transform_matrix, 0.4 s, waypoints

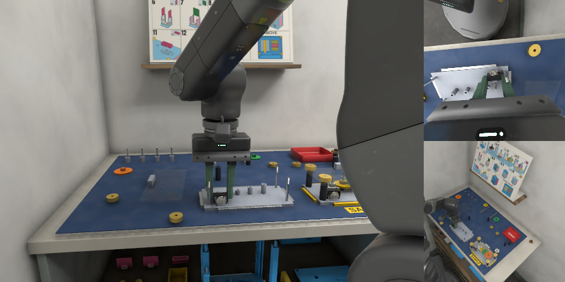R 319 255 837, 0 0 -100, -34 94 0, 29. Base. Camera -165 143 1074, 94 25 -25, 26 -97 0
matrix: -0.939 -0.344 -0.004 0.319 -0.344 0.939 0.003 0.255 0.002 0.004 -1.000 0.837; gripper: 0.029
base: 0.000 0.000 0.000

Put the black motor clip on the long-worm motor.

matrix: -0.938 -0.345 -0.003 0.318 -0.345 0.938 0.003 0.255 0.001 0.004 -1.000 0.837; gripper: 0.044
